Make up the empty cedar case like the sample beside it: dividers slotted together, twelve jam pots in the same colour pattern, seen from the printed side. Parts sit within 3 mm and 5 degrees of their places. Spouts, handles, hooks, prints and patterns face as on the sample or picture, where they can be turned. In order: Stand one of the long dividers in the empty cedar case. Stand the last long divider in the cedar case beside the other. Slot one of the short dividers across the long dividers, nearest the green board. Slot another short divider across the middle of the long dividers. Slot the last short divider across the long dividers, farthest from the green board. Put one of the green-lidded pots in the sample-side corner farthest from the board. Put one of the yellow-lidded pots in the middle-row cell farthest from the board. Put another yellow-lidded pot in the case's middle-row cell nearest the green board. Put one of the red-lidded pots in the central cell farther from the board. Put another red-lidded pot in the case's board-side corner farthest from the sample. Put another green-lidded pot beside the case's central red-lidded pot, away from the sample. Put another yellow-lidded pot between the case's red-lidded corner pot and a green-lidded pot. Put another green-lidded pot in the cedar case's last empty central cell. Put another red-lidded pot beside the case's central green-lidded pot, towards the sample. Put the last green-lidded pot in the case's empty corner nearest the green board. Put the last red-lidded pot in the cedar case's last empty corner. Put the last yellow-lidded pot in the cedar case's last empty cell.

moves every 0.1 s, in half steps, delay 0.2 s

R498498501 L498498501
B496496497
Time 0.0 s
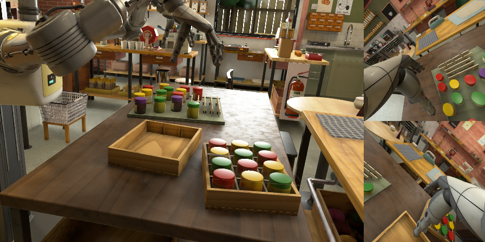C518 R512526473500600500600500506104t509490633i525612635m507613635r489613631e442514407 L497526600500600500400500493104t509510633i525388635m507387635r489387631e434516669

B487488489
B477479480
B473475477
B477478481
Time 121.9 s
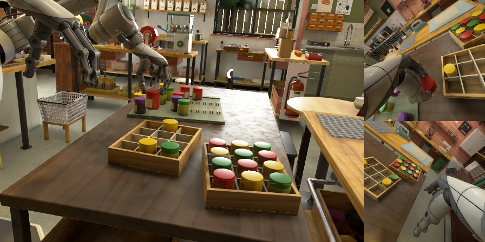C518 R448526391500600500598500480104t509490633i525612635m506613635r489613631e364514346 L483554487499600501401499483036t514477634i526423636m507425635r489454560e427479565

L515496395498538499500t501483497e518526434
L513498398498538499500t501483497m500506498e515528433
L512502407498540499500t501483497e513530440
L512504421496540499500t501483496e513532452
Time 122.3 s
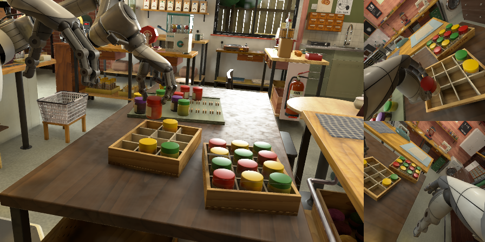C518 R448526391500600500598500480104t509490633i525612635m506613635r489613631e364514346 L486554464500600502401499513036t514477634i526423636m507426635r489454560e431482551

L508506443496532499500t501483496
L507508467498524499500t501483496
L504506484498514499500t501484496
Lt501484496
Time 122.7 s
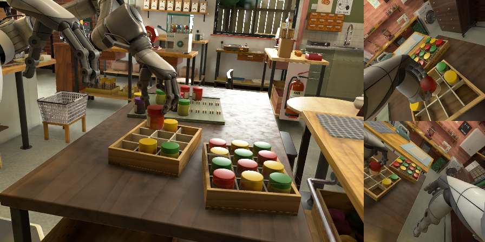C518 R448526391500600500598500480104t509490633i525612635m506613635r489613631e364514346 L488555447500600501408499539036t514477634i526423636m507425635r489454560e434487540

L499498502t501484496
L499498502t501483497
L499498502499500498500t501484497
Lt501484497
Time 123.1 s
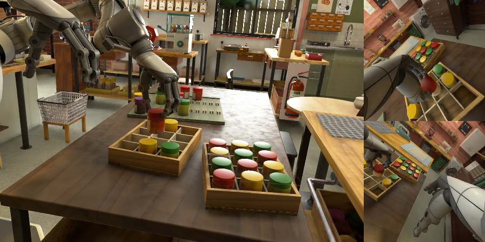C518 R448526391500600500598500480104t509490633i525612635m506613635r489613631e364514346 L489556444500600500411500545036t514477634i526423636m507425635r489454560e434489539

Lt501483496
L499500502t501483496
L499506502498500501500t501483496
L499518502499502502500t501484496
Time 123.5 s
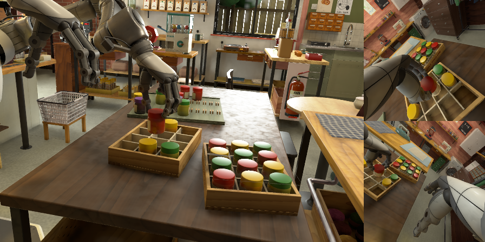C518 R448526391500600500598500480104t509490633i525612635m506613635r489613631e364514346 L489556444501600500411501545036t514477634i526423636m507425635r489454560e434489539

L501530504497502503500t501484496
L501538504496502501500t501484497
L501540504t501484497
L499540502t501484497e508524493
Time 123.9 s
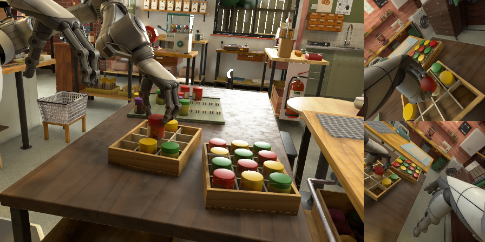C518 R448526391500600500598500480104t509490633i525612635m506613635r489613631e364514346 L490562444499600499411500546036t514477634i526423636m507425635r489454560e435492540

L496536501t501483497e507522494
L496530501t501483497e506520492
L499520502t501483497
L499508502t501483496
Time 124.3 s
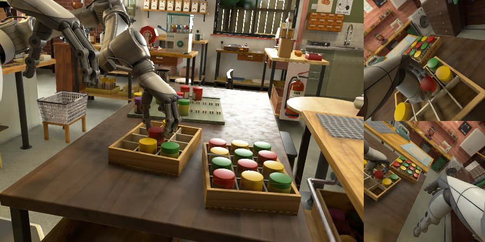C518 R448526391500600500598500480104t509490633i525612635m506613635r489613631e364514346 L490570444499600498411500546037t514477634i526423636m507425635r489454560e437497540

Lt501483496
L497498503t501483496
Lt501484496
Lt501484496
L499498502t501484496
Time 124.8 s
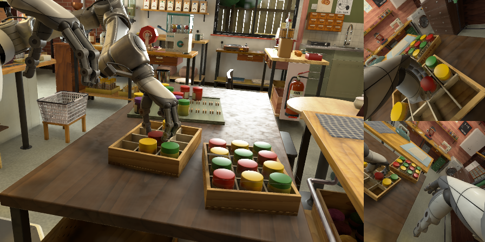C518 R448526391500600500598500480104t509490633i525612635m506613635r489613631e364514346 L490572444499600498411500546036t514477634i526423636m507425635r489454560e438499540

Lt501484497
L499498504t501484497
Lt501484497
Lt501483497
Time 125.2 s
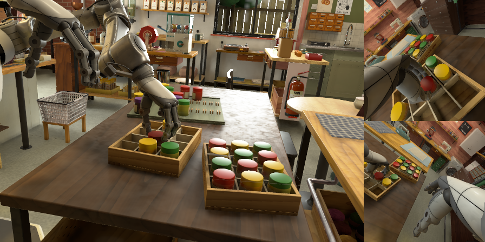C518 R448526391500600500598500480104t509490633i525612635m506613635r489613631e364514346 L490573444499600498411500546037t514477634i526423636m507425635r489454560e438499540

Lt501483497
L497498503t501483497
Lt501487498i499508498m500504499
Lt500496499i500503499m500502499
L499500502t500501500i500499500m500499500
hold
Li500499500m500499500
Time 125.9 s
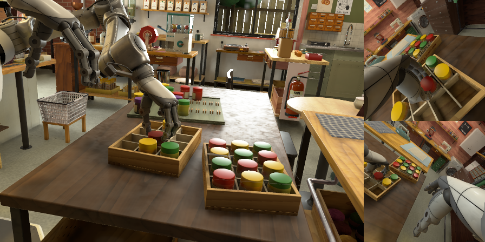C518 R448526391500600500598500480104t509490633i525612635m506613635r489613631e364514346 L490573444499600498411500546038t514478634i526423635m507425635r489454560e438499540

Lt500501500i500499500m500499500
Lt500503500i500497500m500497500
Lt499506500i500493500m500492500r500501503
Lt499505500i500494500r500502506
Lt500502500i500497500r500503507
L499496502t500499500r500501506
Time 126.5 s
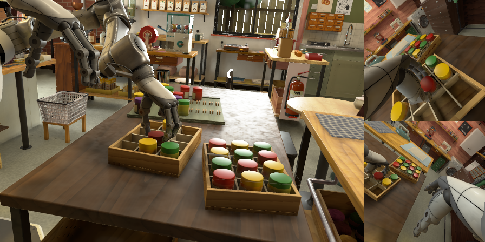C518 R448526391500600500598500480104t509490633i525612635m506613635r489613631e364514346 L490573445499600498411500546046t513482634i526419636m507420635r489454561e438499540

L499486502r500500505
L497476503
L498466509r500500502
L501462516500502500500
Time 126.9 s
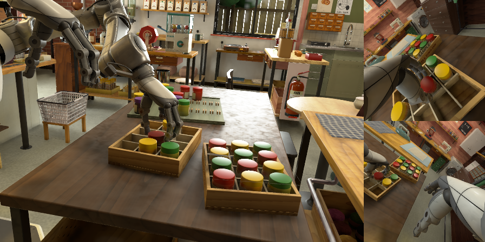C518 R448526391500600500598500480104t509490633i525612635m506613635r489613631e364514346 L490572444499600498411500546052t513483634i526415636m507416635r489456569e438498540

L502472535500504500500
L504486557500504500500e497490547
L507496579500506500500e497494566
L510498595500510500500e495498581
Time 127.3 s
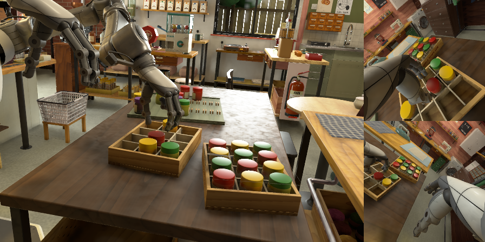C518 R448526391500600500598500480104t509490633i525612635m506613635r489613631e364514346 L490565448500600498412500547051t513483634i526415636m507416635r489456571e437495544

L511500605500512500500e491500588
L512498609500512500500e485500590
L512498609501514502500e480502587
L512500609501516502500e476502582
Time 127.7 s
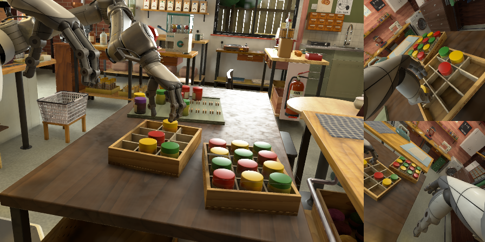C518 R448526391500600500598500480104t509490633i525612635m506613635r489613631e364514346 L492565467500600498415501553051t513483634i526415636m507416635r489456571e435493561

L512500609501518502500e473502579
L512498609502518499500e472502573
L512496609502516499500e470504567
L510498610500516500500e470506561
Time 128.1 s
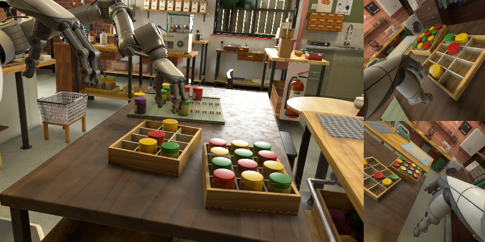C518 R448526391500600500598500480104t509490633i525612635m506613635r489613631e364514346 L494565490499600498422500563051t513483634i526415636m507416635r489456571e429493581

L512500609500518500500
L511498607502518499500
L511498607502518501500
L511498607502518501500
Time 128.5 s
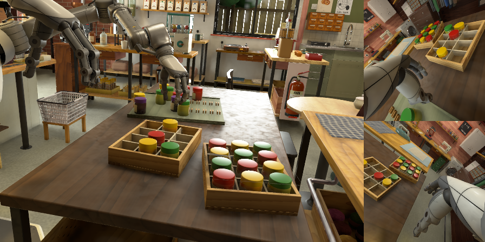C518 R448526391500600500598500480104t509490633i525612635m506613635r489613631e364514346 L497565513500600498431501572051t513483634i526415636m507416635r489456571e421494596

L512498609502516499500e478520538
L511498607502514499500e479518533
L511498605502514499500e485518525
L510500603502512499500e486520523
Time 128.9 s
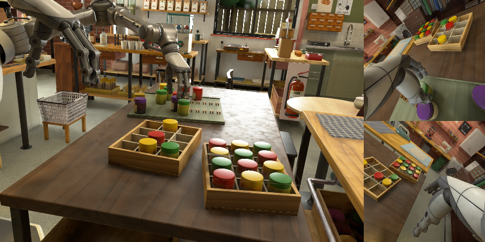C518 R448526391500600500598500480104t509490633i525612635m506613635r489613631e364514346 L499565536500600499440500580051t513483634i526415636m507416635r489456571e414498607

L508498591500508500500e489518518
L508498575500506500500e497514509
L504498549
L502498529502502499500
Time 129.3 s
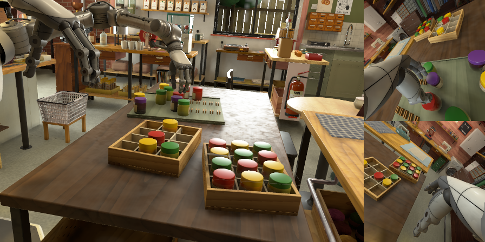C518 R448526391500600500598500480104t509490633i525612635m506613635r489613631e364514346 L502565558500600499447501585051t513483634i526416636m507416635r489456571e410502613

L500496513
hold
hold
hold
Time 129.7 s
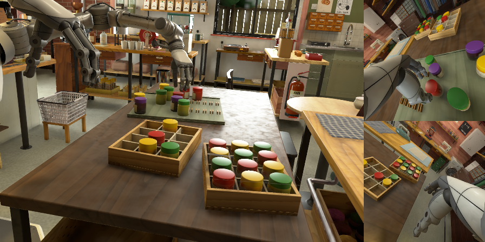C518 R448526391500600500598500480104t509490633i525612635m506613635r489613631e364514346 L502565566500600500449501586051t513483634i526416636m507416635r489456571e409503614

hold
hold
L497498497
hold
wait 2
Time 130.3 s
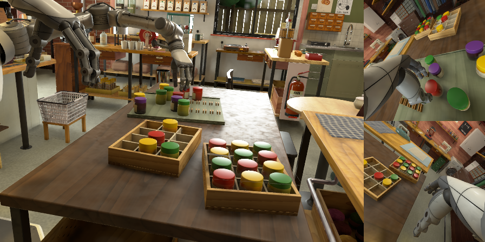C518 R448526391500600500598500480104t509490633i525612635m506613635r489613631e364514346 L502565565500600500449500586051t513483634i526415636m507416635r489456571e409503614

L498506499
L498514499500502500500
L498522501
L500528500
L499526498
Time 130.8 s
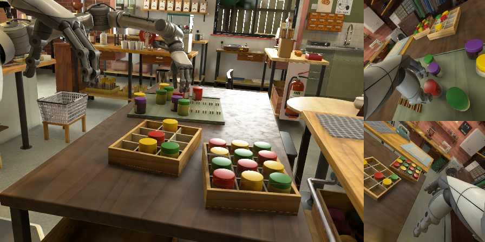C518 R448526391500600500598500480104t509490633i525612635m506613635r489613631e364514346 L502567565500600500450500586051t513483634i526416636m507416635r489456571e409503614

L498518499
hold
hold
hold
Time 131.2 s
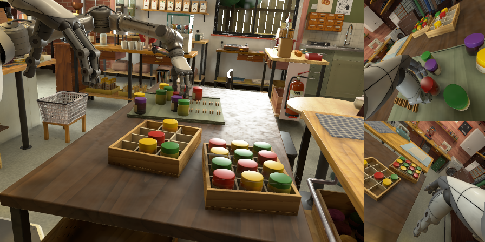C518 R448526391500600500598500480104t509490633i525612635m506613635r489613631e364514346 L503573565500600500450500586051t513483634i526416636m507416635r489456571e410506614

hold
Lt500498500i500502500m500501500
Lt501495500i500505500m500505500
Li500505500
Lt501495500i500506500m500504500
Lt500501500i500506500m500504500
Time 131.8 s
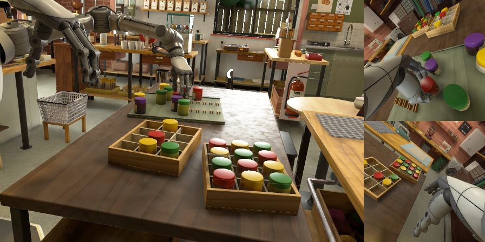C518 R448526391500600500598500480104t509490633i525612635m506613635r489613631e364514346 L503573565500600500450500586045t514480634i526419636m507419635r489456571e410506614

Lt500501500i500506500m500504500
Li499500500m500504501
Lm500504501
Lm500505500
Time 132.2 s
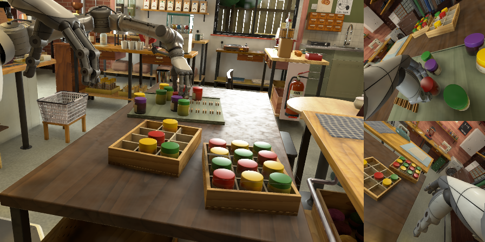C518 R448526391500600500598500480104t509490633i525612635m506613635r489613631e364514346 L503573565500600500450500586041t513481634i526424636m507424635r489456571e410506614

Lt500498500i500502500m500501500
Lt501492499i500505499m500503498r500500499
Lt501488498i500507499m500504498r500500497
Lt501488498m500505498
L498488499t501487498i499506499m500506498r500500497
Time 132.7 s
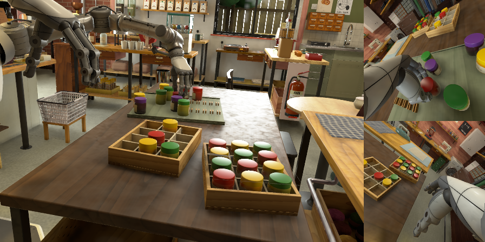C518 R448526391500600500598500480104t509490633i525612635m506613635r489613631e364514346 L503573565500600500450500586039t513480634i525424636m507426636r489456571e410506614

L498474499t501488498r500500497
L498452499500496500500t501488498r500500497
L495432497500488500500t501488498r500500497e495474497
L496426493500478500500t501486498i500507498r500499497e487464498
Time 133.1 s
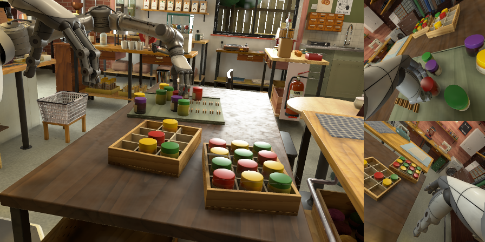C518 R448526391500600500598500480104t509490633i525612635m506613635r489613631e364514346 L503571565500600500450500586037t514479634i525424636m507426635r489456567e410505614

L495434489500470500500t501484497i499508498m500507498r500499497e485466500
L493454483500466500500t501482497i499509498m500508498r500499497e486472502
L492474479500462500500t501483496m499508497e488478502
L493490475500462500500t501483496r500499498e491482498
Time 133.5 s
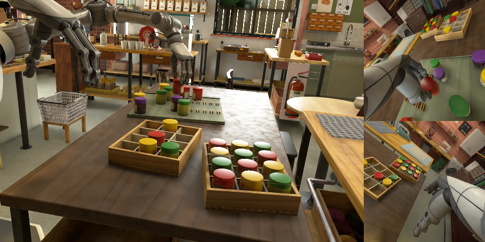C518 R448526391500600500598500480104t509490633i525612635m506613635r489613631e364514346 L502557564500600500438500578037t514479634i526425635m507426635r489455563e406498615

L491496471500462500500t501483496
L490498466500462500500t501483497r499499499
L489498462499462498500t501483497
L487496456499462498500t501483497
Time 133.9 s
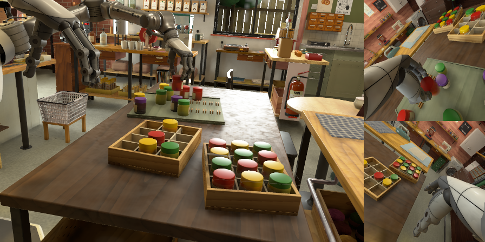C518 R448526391500600500598500480104t509490633i525612635m506613635r489613631e364514346 L501554559500600500418500558037t514478634i525425635m506427635r489454560e403494615

L486496452500462500500t501483497
L485498448500462500500t501483497
L486498446500460500500t501483497
L485498442500460500500t501483497
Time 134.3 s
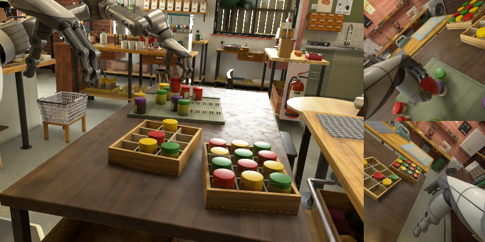C518 R448526391500600500598500480104t509490633i525612635m506613635r489613631e364514346 L499554550500600500406500533037t514478634i525425635m506427635r488454560e405492613

L485498442500462500500t501483497e536486454
L483498443500462500500t500483497e537484449
L483496443500462500500t500483496e539486442
L485498442500462500500t500483496e540488438
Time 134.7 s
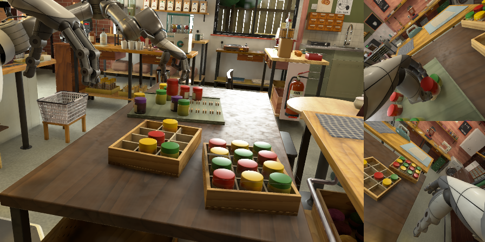C518 R448526391500600500598500480104t509490633i525612635m506613635r489613631e364514346 L497554538500600500400500505037t514479634i525425635m506427635r488454560e411490606

L485498442500462500500t500483496e540488432
L485498442500462500500t500483497e539488428
L483498443500462500500t500483497e537488422
L483498443500462500500t500483497m501507498e534488419
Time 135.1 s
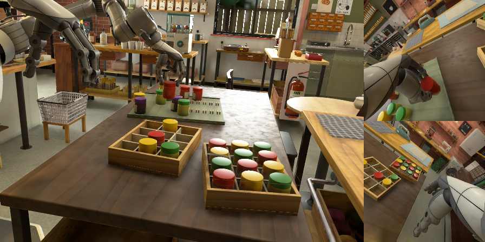C518 R448526391500600500598500480104t509490633i525612635m506613635r489613631e364514346 L494554525500600500403500476037t514478634i525425635m506427635r488454560e419487594

L483496443500462500500t500483497e531490416
L485496442500462500500t500483496m500507498e528492412
L485498442500464500500t500483497e526494411
L485498442500464500500t500483497
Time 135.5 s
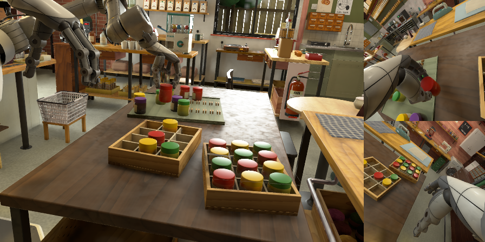C518 R448526391500600500598500480104t509490633i525612635m506613635r489613631e364514346 L491554513500600500414500450037t514479634i526425635m507427635r488454560e426484578

L483498444500462500500t500483497
L484498446500462500500t500483497
L484498446500462500500t500483497
L486496448500462500500t500483497
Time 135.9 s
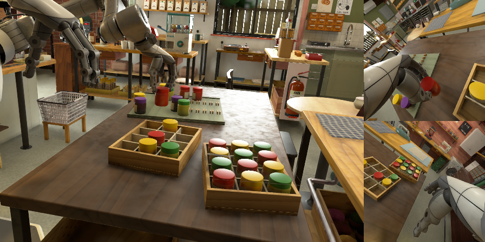C518 R448526391500600500598500480104t509490633i525612635m506613635r489613631e364514346 L488554500500600500431500428037t514478634i526425636m507427635r488454560e430483560

L488496452501462502500t500483497e503508412
L487498458501462502500t500483496e492496411
L487498464502464499500t500483496e481484410
L488496468502464499500t500483496e477484409
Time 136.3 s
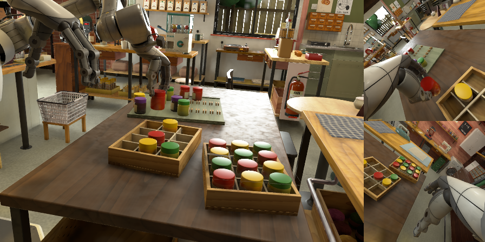C518 R448526391500600500598500480104t509490633i525612635m506613635r489613631e364514346 L486554488500600500454500411037t514478634i526425636m507427635r488454560e432484543

L491496471500462500500t500483497e474490412
L493498475499462498500t500483497e475498416
L494498479499462498500t500483497e477506421
L493502483500464500500t500483497e484518432
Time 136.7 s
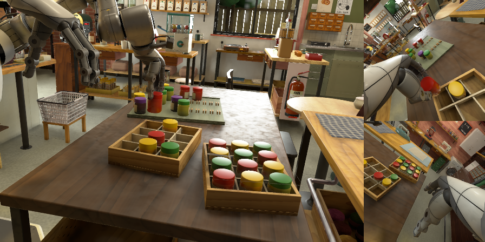C518 R448526391500600500598500480104t509490633i525612635m506613635r489613631e364514346 L484554481499600501481500402037t514478634i526425636m507427635r488454560e428480524

L494506487500466500500t500483497e495532447
L496510495500474500500t500483497e502534466
L498510499500482500500t500483496
Lt500483496
